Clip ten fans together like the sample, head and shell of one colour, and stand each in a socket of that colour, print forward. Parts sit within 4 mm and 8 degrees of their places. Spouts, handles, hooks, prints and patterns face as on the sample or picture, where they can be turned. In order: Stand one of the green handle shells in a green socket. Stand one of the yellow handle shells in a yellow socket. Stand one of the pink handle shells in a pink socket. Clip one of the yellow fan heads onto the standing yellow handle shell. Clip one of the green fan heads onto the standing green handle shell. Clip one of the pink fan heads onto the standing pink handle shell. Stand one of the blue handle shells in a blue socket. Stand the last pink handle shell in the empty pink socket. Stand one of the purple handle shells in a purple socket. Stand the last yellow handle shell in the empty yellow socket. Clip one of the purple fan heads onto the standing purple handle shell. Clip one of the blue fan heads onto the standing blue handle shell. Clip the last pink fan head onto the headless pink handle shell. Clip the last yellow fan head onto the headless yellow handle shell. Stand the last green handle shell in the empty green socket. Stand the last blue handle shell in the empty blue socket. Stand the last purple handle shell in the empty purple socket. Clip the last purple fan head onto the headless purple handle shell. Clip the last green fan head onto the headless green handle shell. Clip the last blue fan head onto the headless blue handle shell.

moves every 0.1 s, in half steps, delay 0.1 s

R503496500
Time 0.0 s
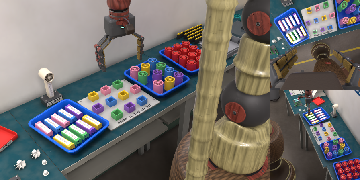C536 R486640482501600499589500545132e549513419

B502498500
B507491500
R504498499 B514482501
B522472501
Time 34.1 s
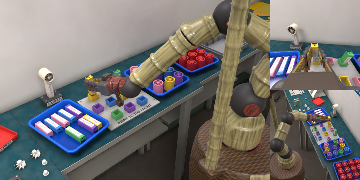C536 R452688526440539569573493568024e574593472

R504502504499502504500
hold
hold
R503496500
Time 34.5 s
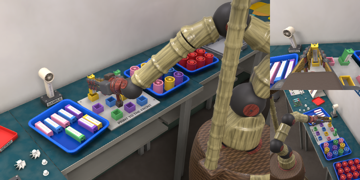C536 R453690529439537570576500566024e574595473

hold
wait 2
R503504500
R503510500499502499500
R503518500
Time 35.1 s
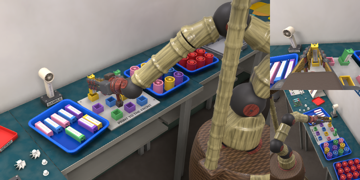C536 R453691529439537570576500565024e573595473

R501520499e480508500
R504526499e479512501
R504526499e479514501
R504522499e482512501
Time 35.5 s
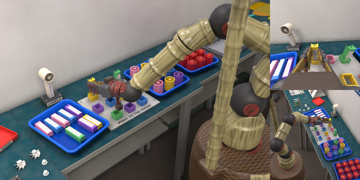C536 R453695529440538571576499565025e571596473

R503514500
hold
hold
hold
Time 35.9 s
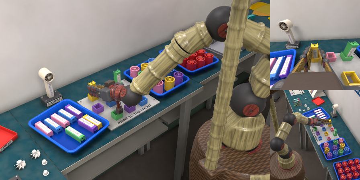C536 R453699529440538571576500565025e569598473

R501498499500500500510
hold
hold
hold
R503494500
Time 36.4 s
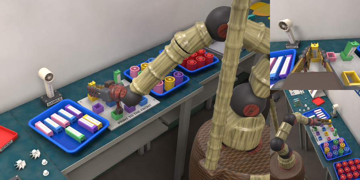C536 R453699529440538571576499565033e569598473

hold
hold
hold
R513482487
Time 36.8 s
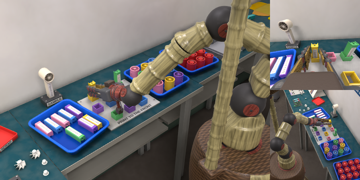C536 R453699529440538570576499565035e569598473

R521464473504496493500
R514448463514484472500
R497450463526474446495
R472468460533464431500
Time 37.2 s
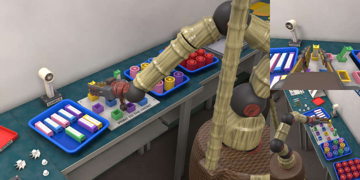C536 R456692524440541569570486570035e574593472

R455492457534456424500
R448506459534452424500
R452504460534448427500
R458504463534444429500
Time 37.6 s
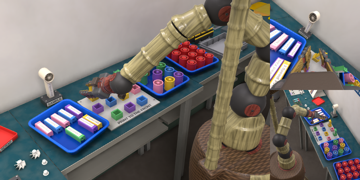C536 R446691515445556563526440576030e566584471

R459502464533442434500
R461504466530440437500
R465504467527440439500
R466504469526438444500
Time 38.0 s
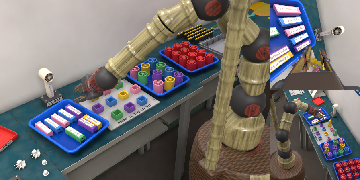C536 R437693507451569553457428555030e553579470

R465502470524438448500
R465504470523436449500
R465504470521436451500
R466504469520434452500
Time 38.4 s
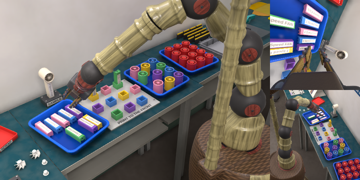C536 R430694502456577546421443521030e547578470

R465504467520430455500
R461504466519428456500
R458506463517426458500
R455508460516424459500
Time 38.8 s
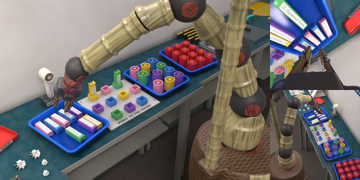C536 R422696495463585536408472471030e539580470

R451510456513422462500
R448514456510428468500
R462516467506448477500
R480516480503472489500
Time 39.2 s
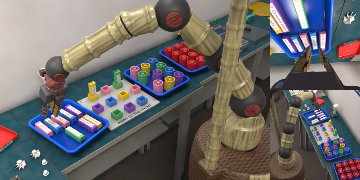C536 R411699486470592526431498428030e528587470

R494506491501488499500
R503498497500496500500
hold
hold
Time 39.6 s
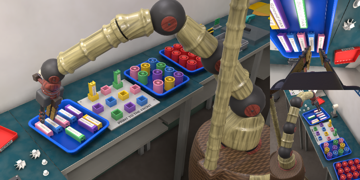C536 R409701485471593524437500422030e525590469

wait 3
R503496500
hold
hold
R501504499
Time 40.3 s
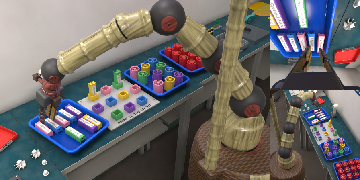C536 R409701485471593524437500422030e525590469

R503512497499500499500
R503518497
R500512497
R496504493
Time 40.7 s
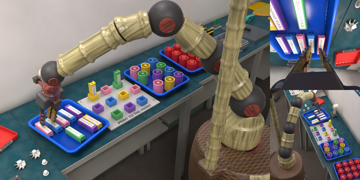C536 R409704485471593523437500422030e524591469

R492504486
R493502487
R499500493
R501492499
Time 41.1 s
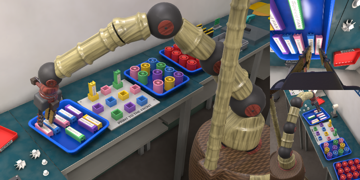C536 R407704483472593524437501422030e522592469

R504484501499502499500
R518482516496502493500
R532488530492500486500
R541494538489500483500
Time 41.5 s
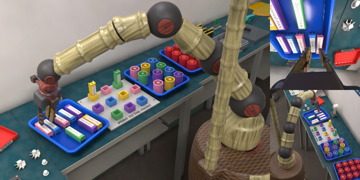C536 R409702485475594522437502423030e523592469

R541498538487500482500
R542498537490500482500
R542498537490500482500
R542500537489502480500
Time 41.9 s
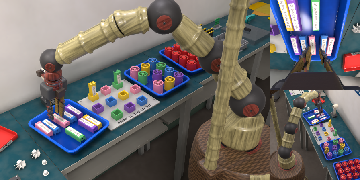C536 R417702493488598514437504422030e523591475

R541502538489502480500
R541506538492500480500
R538508536492500483500
R527510521494500489500
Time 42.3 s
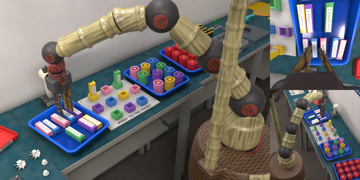C536 R425704501501600507437506422030e522593481

R513510510
R508506506
R513502513
R513502513
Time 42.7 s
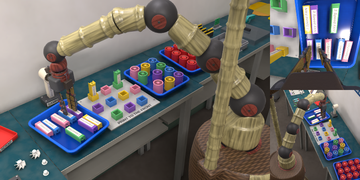C536 R428705503504600505437507422030e521594484

R510500507
R506492500
R501482496503500500500
R494476480508500511500
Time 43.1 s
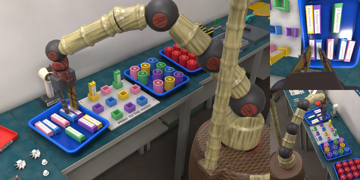C536 R429705505505600505437507422030e522594484

R487474462515500524500
R486480449517500531500
R485486448518498533500
R483496452518498533500
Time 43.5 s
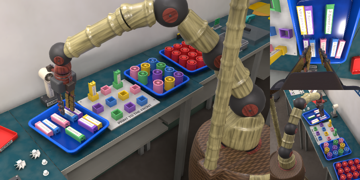C536 R426701497488598515437504423030e528587479

R483496455515500530500
R490494470510500518500
R499494487
hold
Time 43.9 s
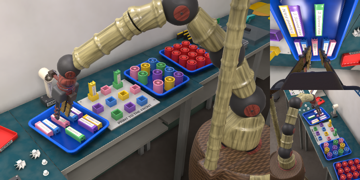C536 R423701490472593524437501423030e534583472

R503498500499500501500
hold
hold
R501494499
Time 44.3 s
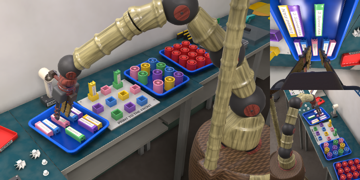C536 R423701490472593523437500423030e534583472

hold
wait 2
R503504500
R501512499500498500500
R501524499
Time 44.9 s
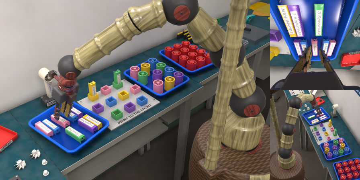C536 R423702490472593523437500422030e534583472

R501528499
R503528500
R503520500
R503508500
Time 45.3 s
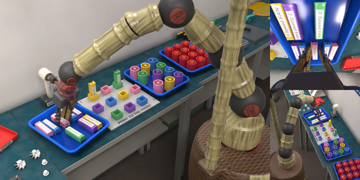C536 R423708490472593523437500422030e532585472

hold
hold
R504496499500500500491
hold
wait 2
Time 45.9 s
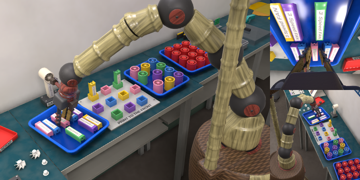C536 R423709490472593523437500422030e531586472

hold
hold
hold
R501496499501500501495
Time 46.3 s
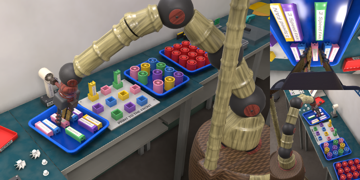C536 R423709490472593523437500422025e531586472

hold
R503496500500500500500
R503496500
hold
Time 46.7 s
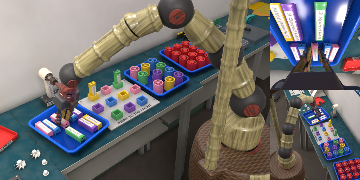C536 R423709490472593523437501422025e531586472

hold
R503474500
R503448500500506503500
R506416503496528513500
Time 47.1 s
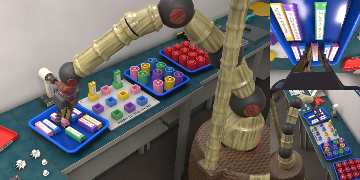C536 R423704490471593524436500423025e533584472

R511404509493552524500
R523402523490570532500
R534414534487578538500
R542432545486580542500
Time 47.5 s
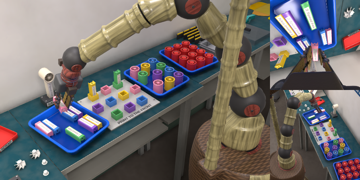C536 R426688493465589530414483452025e542578471

R546448553483578545500
R548464554480576548500e548476503
R549472553479576549500e542480503
R549480553477572551500e538486504
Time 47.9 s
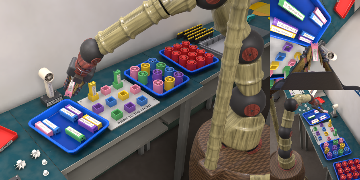C536 R435679504457581541413451506025e555571472

R548482551479568552500
R548484551476566555500
R548482548474564556500
R549484550473562558500
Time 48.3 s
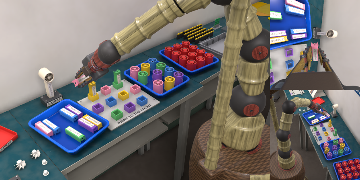C536 R445675516449569551457428555025e568568473

R548484551473560561500
R549484553470556563500
R552486555470554566500
R555492558469552568500
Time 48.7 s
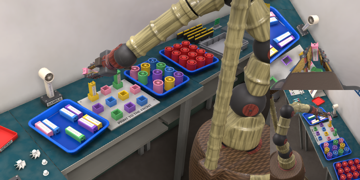C536 R455673527444557560516436575025e579572474

R555502558469550568500
R549520553469542565500
R544538544470536561500
R530556530473532555500
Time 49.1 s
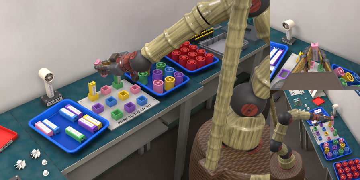C536 R464676537441546566558467575025e586579474

R517564514477526548500
R507560504484518535500e473546507
R503542500490510521500
R501522499
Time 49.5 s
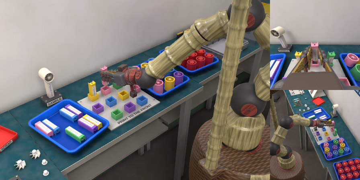C536 R467689541439538570575497566025e585591474

R504504499497502503500
R504496499499500501500
hold
R503498500
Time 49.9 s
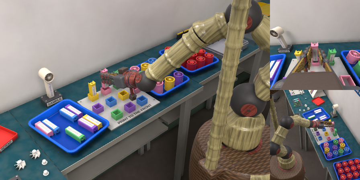C536 R467690540439537570576500565025e583592475

hold
hold
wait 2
R503504500
R503510500
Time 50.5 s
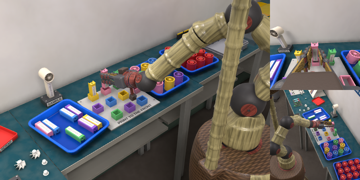C536 R467691541439537570576500565025e583593475

R504518499
R504520499499500499500
R503524500
R501526499
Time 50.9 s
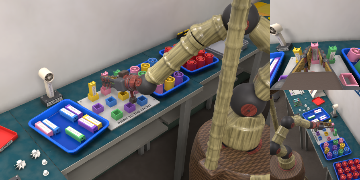C536 R467695541440538570576500565025e582594475

R501522499
R501514499
R503504500
hold
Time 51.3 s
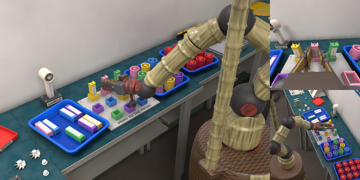C536 R467700541440538570576500565025e579597476

hold
R504498499500502500510
hold
hold
hold
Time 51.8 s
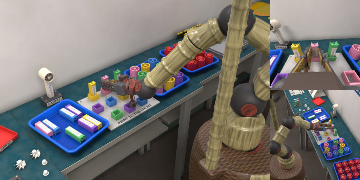C536 R467700541440538571576500565025e579597476

hold
hold
hold
hold
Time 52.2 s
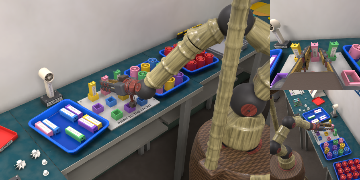C536 R467700541440538571576500565035e579597476

R511480489
R520462477501500496500
R524436476500500483500
R521422482499502470518
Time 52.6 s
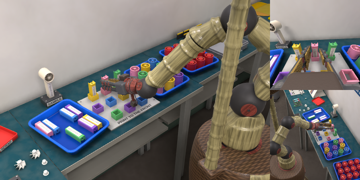C536 R470695538441539571576497565035e584592474

R520418497497500460500
R524430516496498453500
R535452538493494450500
R546476555490490448500
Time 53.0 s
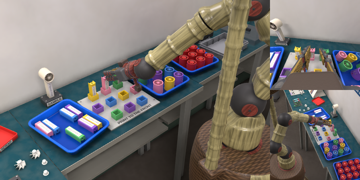C536 R473682538452553570573480566035e587579473

R553496563489484446500
R553504563488480448500
R551512557485478453500
R546512553483476457500
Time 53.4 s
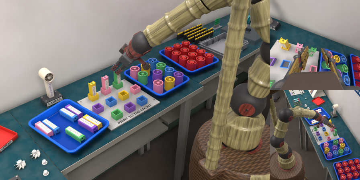C536 R483680549468573560554461575053e585568477

R545512548482474462500
R544510547483470466500
R542512545480468469500
R544512547479466470500
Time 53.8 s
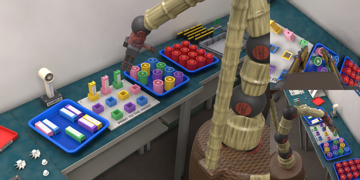C536 R492683560480587545527461588053e581565483

R544514550476462473500
R551516557470456476500
R556518563468452479500
R559520565468450484500
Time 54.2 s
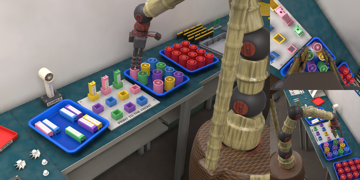C536 R501687571489596524495476597053e576566493

R559524565472454489500
R548522551479466493500
R530522530489480497500
R514514511496490499500
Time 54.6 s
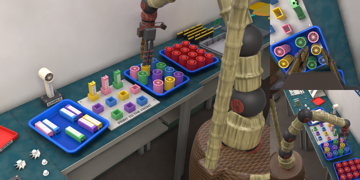C536 R512692584493600500464498593053e572572510

R507504501500496500500
hold
hold
hold
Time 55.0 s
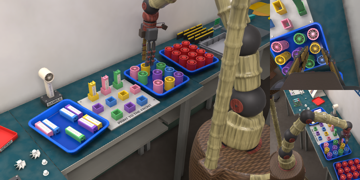C536 R513694585493600497460500592053e572573512

hold
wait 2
R497500497506516477500
R492502497512528458500
R486506497513528459500
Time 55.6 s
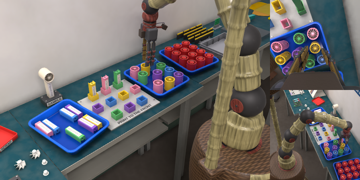C536 R513694585498600498464501593053e570574512

R493512499510518473500
R503522500504510487500
R504530499
R503532500
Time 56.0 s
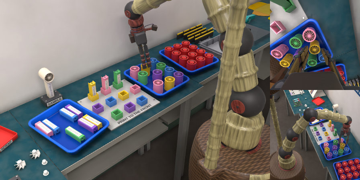C536 R511697585520598504477501597053e561578514

R501524499500498500488
R501510499
R501502499501500501500
R503496500
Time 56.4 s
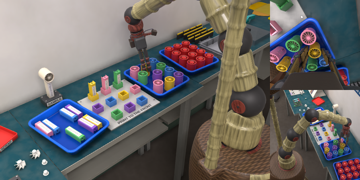C536 R511703585521598504477501597053e559580516

hold
hold
hold
hold
